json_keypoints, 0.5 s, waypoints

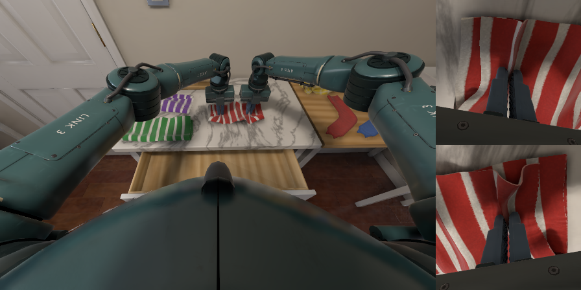R 609 -140 856, 4 5 -100, 4 -100 -5, 5. L 603 -11 855, 4 -5 -100, 5 -100 5, 5. Base. Head 0 54. Camera 101 0 1301, 58 0 -81, 0 -100 0
{"right": {"points": [604.6, -146.1, 975.4, 608.4, -128.2, 856.2, 609.5, -152.7, 855.1]}, "left": {"points": [599.0, -5.4, 975.2, 603.9, -23.3, 856.0, 602.7, 1.4, 854.9]}, "base": [0.0, 0.0, 0.000], "head": [0.001, 0.950]}

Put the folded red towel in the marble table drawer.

{"right": {"points": [604.8, -146.2, 973.2, 608.2, -121.7, 854.3, 609.8, -158.8, 852.5]}, "left": {"points": [599.1, -5.3, 972.0, 604.1, -29.7, 853.1, 602.3, 7.4, 851.3]}, "base": [0.3, -0.2, 0.000]}
